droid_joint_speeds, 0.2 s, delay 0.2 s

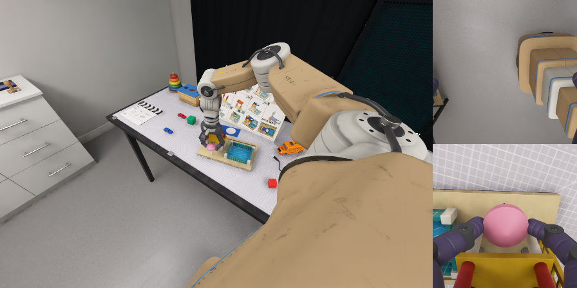R joints 95 48 -120 72 -63 10 98, 431 -454 829, 2 0 -100, 95 31 2, 36, tips 0 -26 145, 0 27 146. L joints 146 31 -136 86 -84 45 -142, 404 356 1135, 0 0 -100, 0 -100 0, 126, tips 0 75 146, 0 -74 147. Torso joints 503. Base. Head -50 45. Camera 74 -63 1375, 45 -54 -71, -77 -64 0

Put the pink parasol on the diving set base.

[0.00, 0.00, 0.00, 0.00, 0.00, 0.00, 0.00, 0.68, 0.000, -0.049, 0.010, 0.000, 0.072, 0.018, 0.00, 0.00, 0.00, 0.00, 0.00, 0.00, 0.00, 0.00, 0.000, 0.000, 0.000, 0.000, 0.000, 0.000, 0.000, 0.000, 0.000, 0.00, 0.00, 0.00]
